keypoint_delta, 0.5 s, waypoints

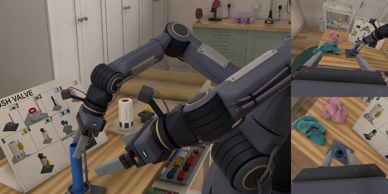R -202 495 919, -42 90 -14, -31 0 95, 44. L -66 369 666, -77 52 37, 39 -8 92, 110. Base. Camera 670, 0 35 94, 100 1 0

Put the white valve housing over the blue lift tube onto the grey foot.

R507447534504501473497502541 L500500500 B500500500
